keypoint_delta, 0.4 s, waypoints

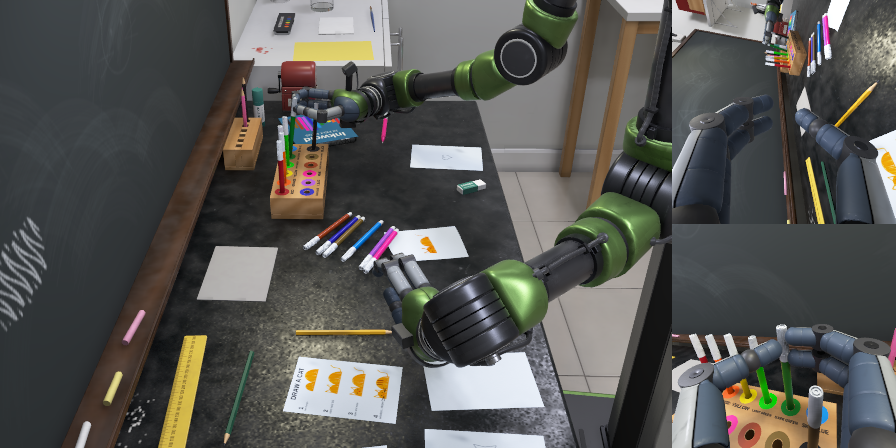R -93 586 1342, -95 -11 -30, -31 4 95, 3, tips 0 -10 129, 12 10 130, -12 10 130. L 62 590 782, -33 15 93, 12 99 -12, 22, tips 0 20 146, 12 -19 147, -12 -18 146. Base. Camera 734, -1 54 84, 100 2 0

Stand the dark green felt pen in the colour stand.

R491490495498524503501523494t500503499i500497498m500498499 L500500500499496501500505500t500499500i500500500m500500500 B500500500
